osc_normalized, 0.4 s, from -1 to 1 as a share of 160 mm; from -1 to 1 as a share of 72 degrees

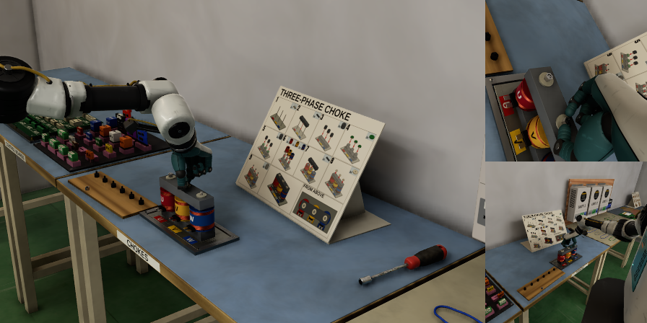R 390 -629 100, 0 0 -100, 94 34 0, 4, tips 17 33 106, 18 61 108, 7 44 74, -10 40 66, -21 39 60. Base. Camera -654 -1461 663, 78 51 -35, 54 -84 -1

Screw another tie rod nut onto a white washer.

[0.006, -0.004, -0.007, 0.002, 0.004, 0.178, 0.92, 0.000, 0.000, 0.000, 0.001, -0.008, 0.004, 0.000, 0.000, 0.000, 0.000, 0.000, 0.000, 0.000, 0.000, 0.000, 0.000, 0.000, 0.000]
